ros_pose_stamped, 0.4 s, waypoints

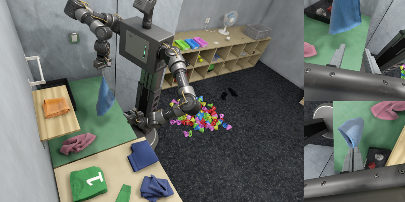R 400 -38 1245, 0 0 -100, 100 0 0, 1. L 381 199 1038, -19 -89 -42, -98 21 0, 43. Base. Camera 1062 803 2058, -61 -39 -69, -64 75 15
right_pose: {position: {x: 0.4001, y: -0.0384, z: 1.2446}, orientation: {x: 0.708, y: 0.706, z: 0.001, w: 0.001}}
right_gripper: {position: 0.0012}
left_pose: {position: {x: 0.3806, y: 0.1989, z: 1.0377}, orientation: {x: 0.529, y: -0.656, z: 0.339, w: 0.418}}
left_gripper: {position: 0.0432}
base: {forward: 0.0000, left: 0.0000, turn_left: 0.000}

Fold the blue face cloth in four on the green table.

right_pose: {position: {x: 0.4001, y: -0.0383, z: 1.2447}, orientation: {x: 0.708, y: 0.706, z: 0.001, w: 0.001}}
right_gripper: {position: 0.0000}
